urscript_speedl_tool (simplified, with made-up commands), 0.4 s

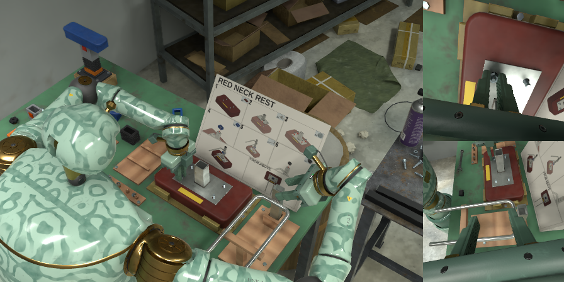R 173 1037 827, -63 67 39, 54 1 84, 47. L -122 1228 1042, 1 100 0, 63 -1 78, 12. Base. Camera 1298, -1 72 70, 100 2 0

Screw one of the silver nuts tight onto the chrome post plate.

right: speedl(in_tool([0.000, 0.000, 0.000, 0.00, 0.00, 0.00]), a=5)
right: rq_move(147)
left: speedl(in_tool([0.001, -0.001, 0.001, -0.01, 0.01, 0.51]), a=5)
left: rq_move(255)
set_base([0.000, 0.000, 0.000])
